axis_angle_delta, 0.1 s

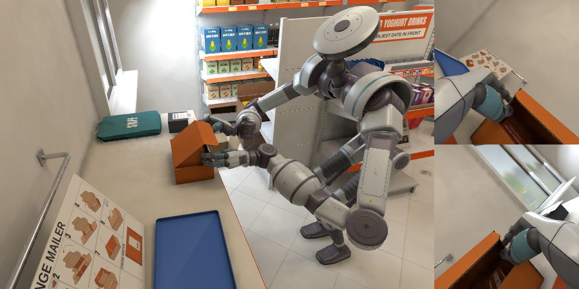R 772 -113 907, 89 43 -11, 45 -84 30, 5, tips 24 47 153, 31 78 157, 6 68 155. L 774 112 909, 87 -47 -11, -48 -82 -30, 4, tips 23 -45 153, 31 -74 157, 6 -64 153. Base. Camera 916 999 1509, -18 -84 -52, -97 23 -3

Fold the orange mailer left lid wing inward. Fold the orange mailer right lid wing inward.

right position: 0.2 0.5 -0.5; rotation: -0.37 0.58 0.73 1.8; gripper: 0.0; thumb: -0.1 1.4 -0.4; index: -0.2 -1.8 -0.6; middle: 0.1 -0.6 -0.3
left position: 0.2 -0.5 -0.5; rotation: 0.45 0.61 -0.66 1.7; gripper: 0.0; thumb: -0.1 -1.4 -0.5; index: -0.2 2.0 -0.7; middle: 0.0 0.1 -0.1
base: 0.0 0.0 0.0
